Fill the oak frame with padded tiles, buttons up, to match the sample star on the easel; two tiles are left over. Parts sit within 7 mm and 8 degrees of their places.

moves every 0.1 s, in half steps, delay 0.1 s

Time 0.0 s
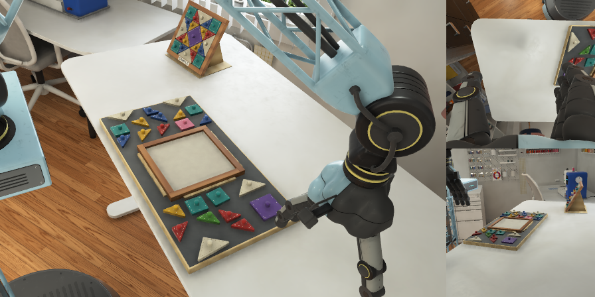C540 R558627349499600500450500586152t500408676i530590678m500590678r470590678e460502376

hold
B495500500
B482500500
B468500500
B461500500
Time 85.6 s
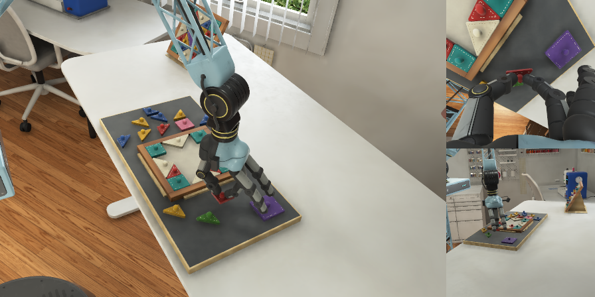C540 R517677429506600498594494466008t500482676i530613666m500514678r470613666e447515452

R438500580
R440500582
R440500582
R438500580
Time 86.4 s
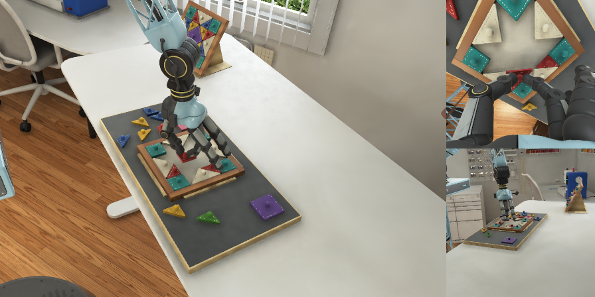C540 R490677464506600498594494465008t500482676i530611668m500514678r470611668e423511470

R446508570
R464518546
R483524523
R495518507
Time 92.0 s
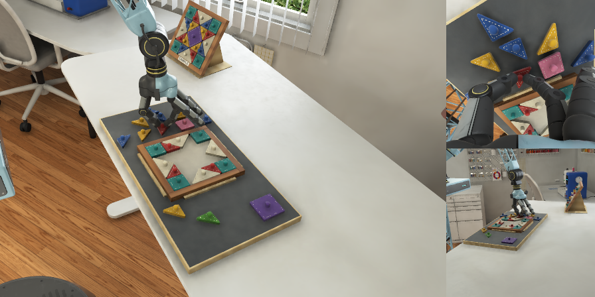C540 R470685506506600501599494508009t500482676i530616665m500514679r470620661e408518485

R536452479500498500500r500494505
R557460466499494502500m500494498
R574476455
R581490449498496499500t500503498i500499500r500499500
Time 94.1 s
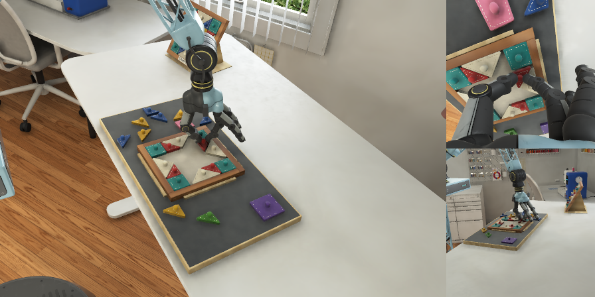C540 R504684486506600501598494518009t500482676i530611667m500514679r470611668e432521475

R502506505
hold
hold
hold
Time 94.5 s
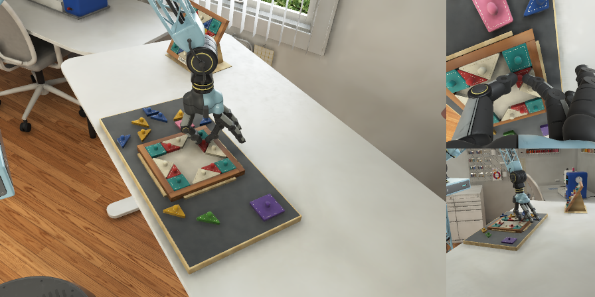C540 R504685487506600501598494518009t500481676i530611667m500513678r470611668e433522475

Rt500502499m500498499
R501498503t500501500m500500501
Rt500499500m500501500
hold
Rt500499500m500501500
R500496500t500498500m500502500
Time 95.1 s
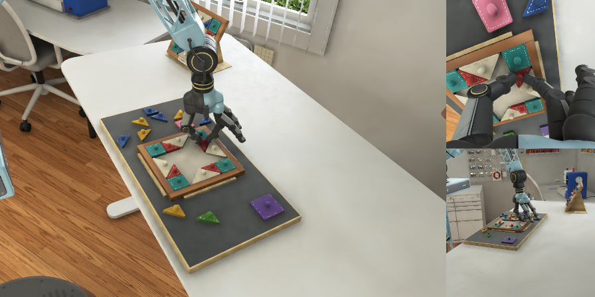C540 R504685487506600501598494518011t500480676i530611667m500515679r470611668e433522475

R495482502500498500500t500495500i500501499m500505500r500501499
R486470510500494500500t500496500i500507495m500506500r500507495
R460472532500484500500t500498500i500510493r500510492
R434484552500474500500t500501500i500509494m500502500r500510492
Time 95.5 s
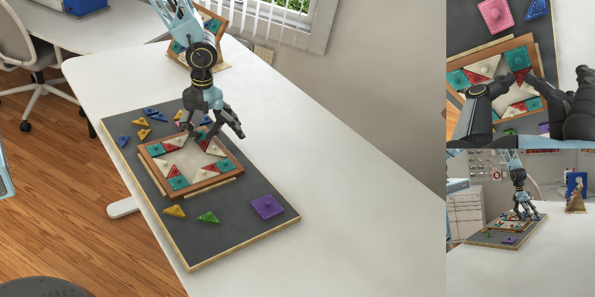C540 R502681489506600502598493521020t500476676i530615665m500520679r470615665e428518475

R419492564500470500500i500507495m500500499r500507494
R415496567500470500500i500504497
R417498569499470502500i500502498r500503498e447494521
R415502569499470502500
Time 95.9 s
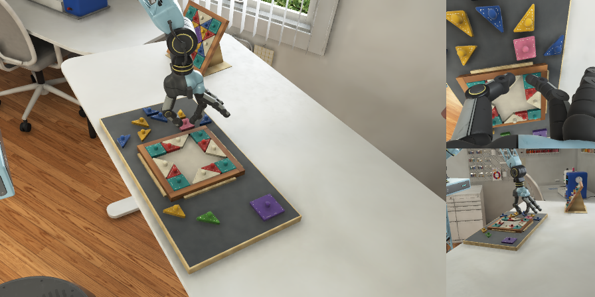C540 R484679503506600503590493542019t500477676i530623658m500520678r470623658e417515478

R415502569500470500500i500501499
R417500567500470500500
R419502568500470500500
R425508564500472500500
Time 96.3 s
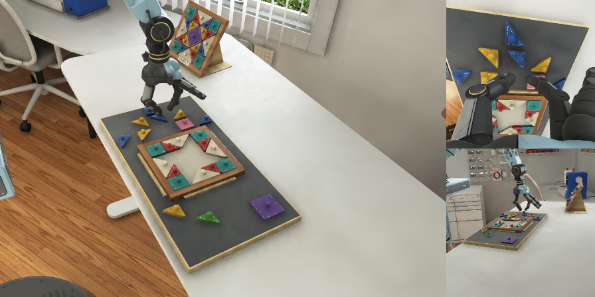C540 R466679518505600504578494562019t500478676i530624657m500520678r470625657e407514481

R445518546500478500500
R468524524502486501500
R488518508
hold
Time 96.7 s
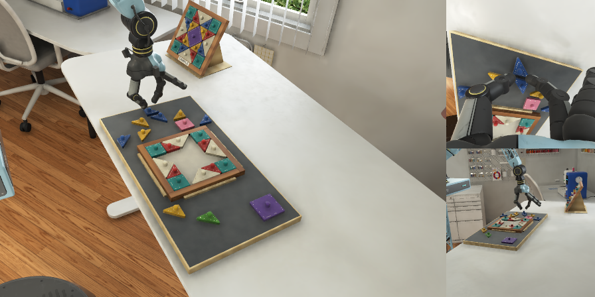C540 R456683527505600504569494572019t500478676i530624657m500520678r470625657e404516484

hold
hold
hold
R500510500
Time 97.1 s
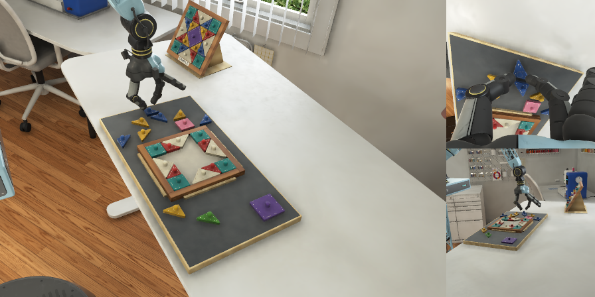C540 R456684527504600505569493572019t500478676i530624657m500520678r470625657e405516484

R499520502
R501522503
R499514502
R498506499
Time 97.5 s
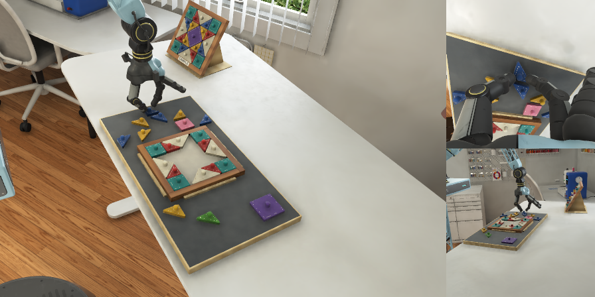C540 R456687528504600505569494572019t500478676i530624657m500520678r470625657e407519486

hold
hold
Rt500504500m500497500
Rt500505500m500495500
Rt500505500
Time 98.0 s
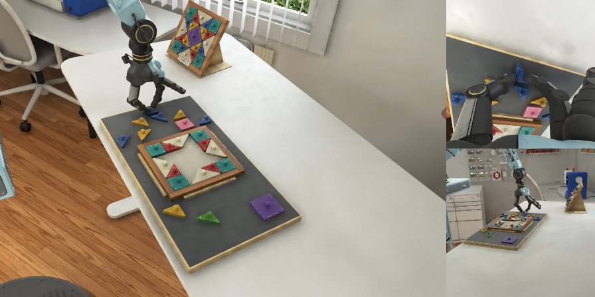C540 R456688527504600505569493572016t500479676i530624657m500519678r470625657e407519486

Rt500505500m500495500
Rt500505500m500495500
Rt500501500m500499500
Rt500503498i500497503m500496498r500498502
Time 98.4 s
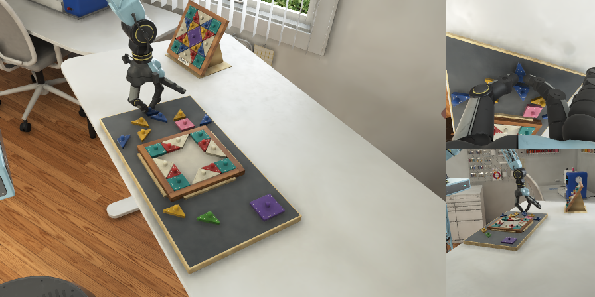C540 R456688527504600505569493572008t500483677i530624657m500515679r470625657e407519486

Ri500494505r500496504
R503490499t500505498m500494498r500494505
R503470499t500504499i500495504r500495504
R514456486i500495504r500496503e485474482
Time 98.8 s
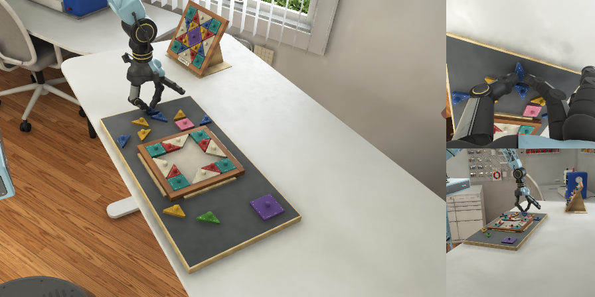C540 R456685527504600505569493572007t500484676i530618662m500515678r470619662e406517485

R535452462i500494504r500495504e501468468
R556460442
R571478430i500497502r500496503
R575492425i500498501r500498501
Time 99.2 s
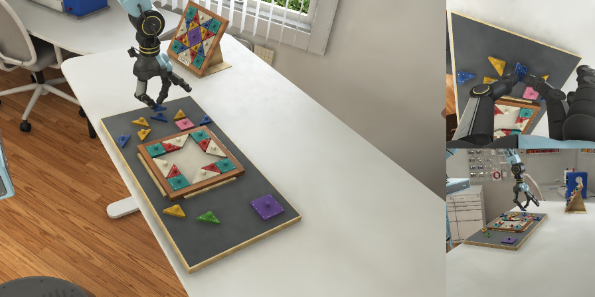C540 R465677518505600505569493572007t500484676i530612666m500515678r470615665e407512479

R575500425497500501500
R575500425r500498501
R575500425
R575500423
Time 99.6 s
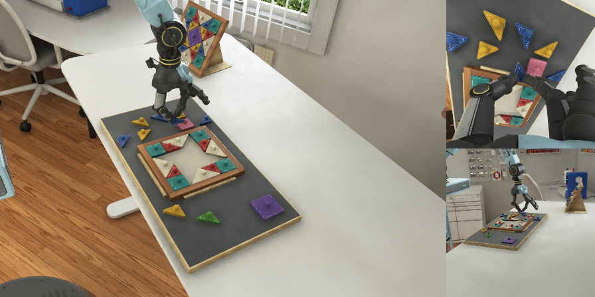C540 R483677500504600504569494572007t500484676i530611667m500515678r470612667e424511469

R575500423e552502464
R575500425e549504465
R573500425e550504463
R572502427e550506463
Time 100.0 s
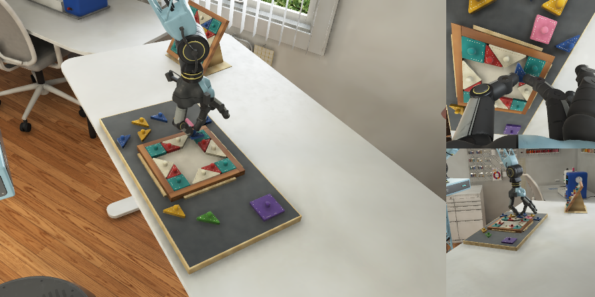C540 R497677486504600505569494572007t500484676i530611667m500515678r470611667e433511462

R571504428501500498500e549510465
R558512442e542514473
R532524465e535518485
R514524486
